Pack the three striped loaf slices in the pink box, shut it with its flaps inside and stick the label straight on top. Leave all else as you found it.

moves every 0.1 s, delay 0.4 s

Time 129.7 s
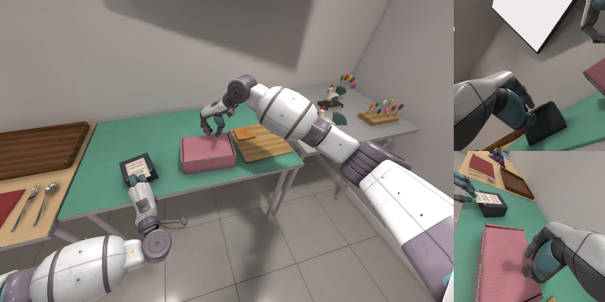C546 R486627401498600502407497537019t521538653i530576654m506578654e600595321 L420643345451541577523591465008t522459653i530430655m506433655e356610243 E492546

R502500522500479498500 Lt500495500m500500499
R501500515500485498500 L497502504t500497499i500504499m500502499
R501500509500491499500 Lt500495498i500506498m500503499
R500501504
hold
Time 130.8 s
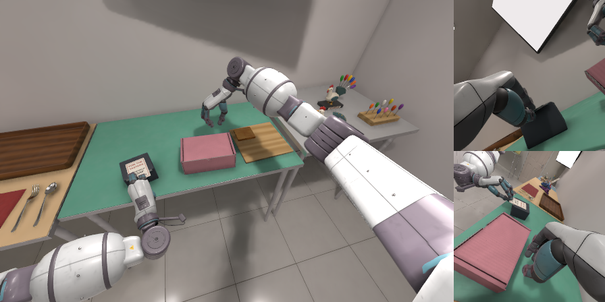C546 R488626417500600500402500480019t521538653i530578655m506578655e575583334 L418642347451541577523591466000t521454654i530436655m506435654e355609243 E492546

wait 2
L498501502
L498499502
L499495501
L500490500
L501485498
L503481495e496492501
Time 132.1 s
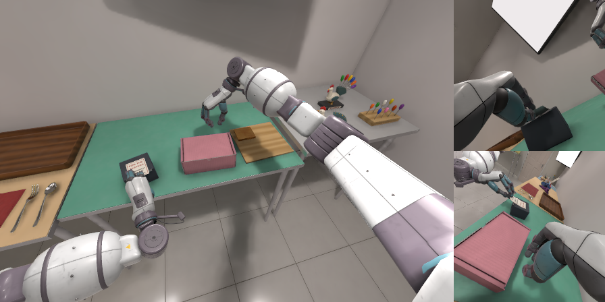C546 R488627417500600500402500480019t521538653i530578655m506578655e575583334 L419637346451541577523591465000t522453653i530436655m506435655e354607242 E492546

L522473508502506494500e503499510
L530484517503506495500e512509519
L535493523503505495500e519515526
L536500527502505495500e523518528
L537501527501505496500e524518528
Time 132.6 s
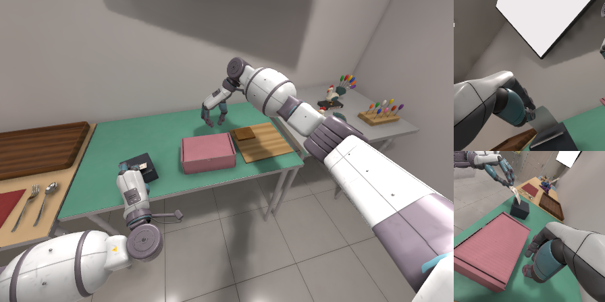C546 R488627417500600501402500480019t521538653i530578655m506578655e575583334 L423622342458543580526590465000t522453653i530436655m506435655e351602242 E492546

L536502527501504496500e525517528
L536502526502504496500e526515527
L536501527502504496500e526514526
L536502527502505496500e526513525
L536502527501505496500e527512525
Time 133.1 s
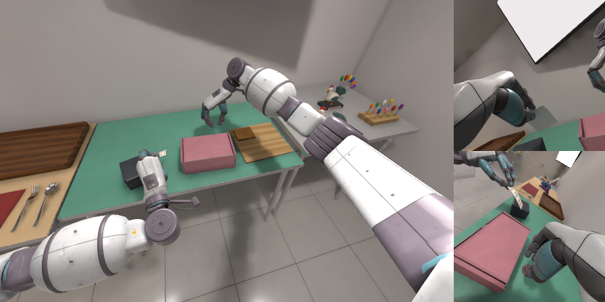C546 R488627417500600500402500480019t521538653i530578655m506578655e575583334 L440618353469543584531589466000t522453653i530436655m506435655e360609253 E492546

L536502527501505496500e527510524
L536500527502504496500e528509524
L536501526502504496500e529508522
L535502525501504496500e528507521
L533501524501504496500e526505519
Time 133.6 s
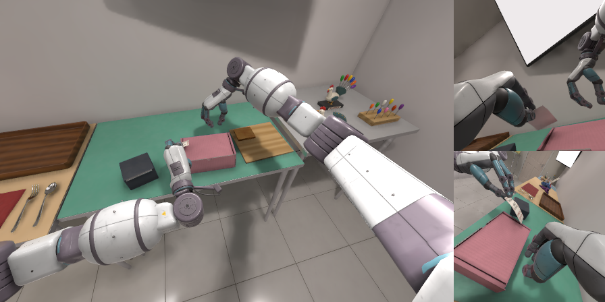C546 R488627417500600500402500480019t521538653i530578655m506578655e575583334 L459619366477543587535587466000t522453653i530436655m506435655e373616267 E492546

L525502518501504497500e519504514
L516500512501503498500
L506501505
L502499502
L500500500
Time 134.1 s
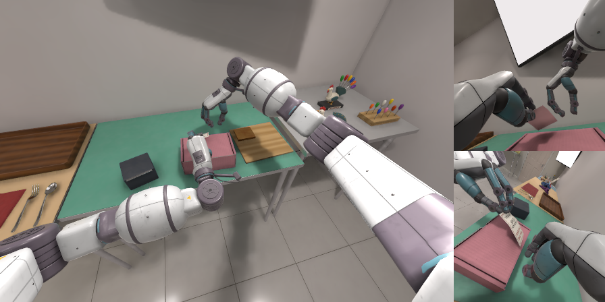C546 R488627417500600500402500480019t521538653i530578655m506578655e575583334 L477619380486542590538586466000t522453653i530436655m506435655e388620278 E492546

hold
hold
L500503499
L500506498
L501512497
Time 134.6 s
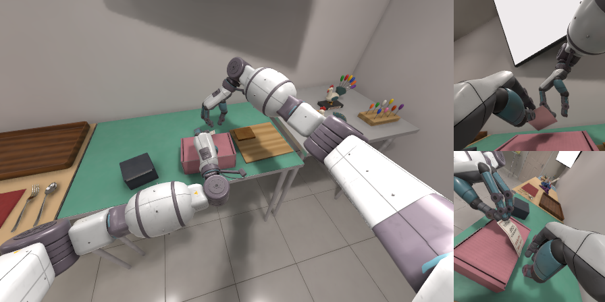C546 R488627417500600500402500480019t521538653i530578655m506578655e575583334 L481619383489542590539585466000t522453653i530436655m506435655e392621280 E492546

L501517496
L501520496e502505496
L501519495
L501515496
L501514496
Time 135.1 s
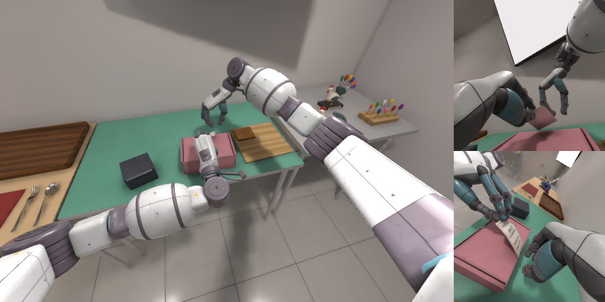C546 R488627417500600500402500480019t521538653i530578655m506578655e575583334 L481622382489542590539585465000t522453653i530436655m506435655e392622279 E492546

L500508498
L500505499
L500502500
hold
hold
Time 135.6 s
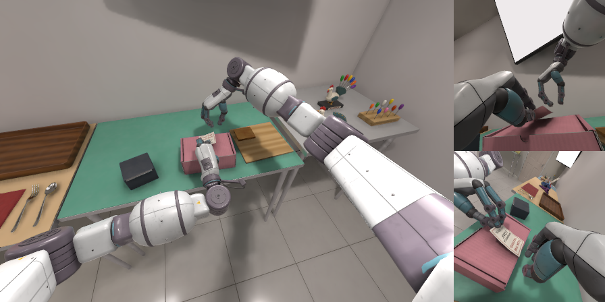C546 R488627417500600500402500480019t521538653i530578655m506578655e575583334 L482630380489541590539585466000t522453653i530436655m506435655e393625277 E492546

hold
L499500499500501500500
L497500498500503500500
L495500497500505500500
L494500496500507500500
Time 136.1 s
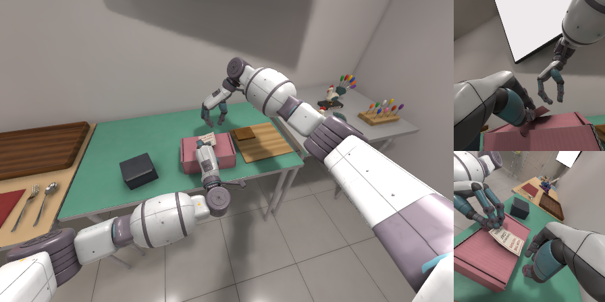C546 R488627417500600500402500480019t521538653i530578655m506578655e575583334 L482632380489541590539585466000t522453653i530436655m506435655e393625276 E492546

L495500496500506500500e483490495
L496500497500505500500t501494498
L498500499
hold
hold
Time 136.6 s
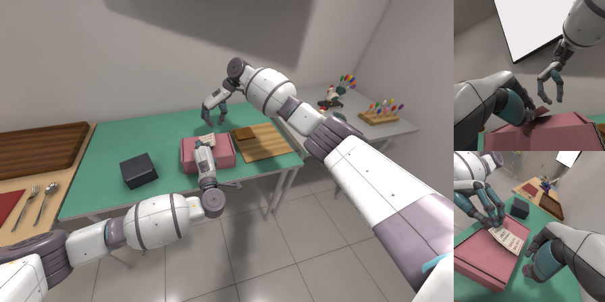C546 R488627417500600500402500480019t521538653i530578655m506578655e575583334 L481632379494542591537585463000t522453653i530436655m506435655e388623274 E492546

hold
L501499500500499501500
L502499500500498503500
L504500499499497505500
L504500499499496507500
